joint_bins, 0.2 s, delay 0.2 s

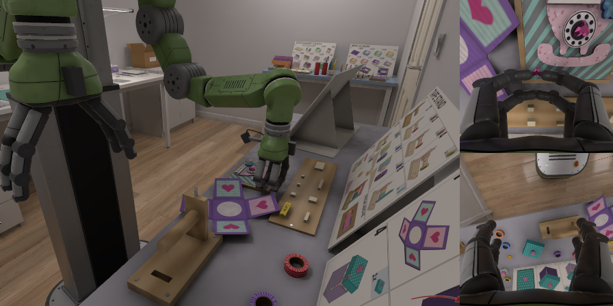R joints 6 -44 92 70 106 164 10, 397 -231 1007, 0 0 -100, 0 100 0, 126, tips 18 -74 147, 18 74 147, -18 74 147, -18 -74 147. L joints -1 2 20 78 136 125 56, 489 188 809, 0 0 -100, -16 99 0, 11, tips 18 13 130, 18 -14 130, -18 -6 130, -18 6 130. Torso joints 766. Base. Camera 770 -382 1186, -54 74 -41, 80 60 3

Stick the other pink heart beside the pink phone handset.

128 128 128 128 128 128 128 255 128 128 128 128 128 128 128 128 128 128 128 128 128 128 128 128 128 128 128 32 128 130 128 128 126 128 128 126 128 128 130 128 128 128 128 128
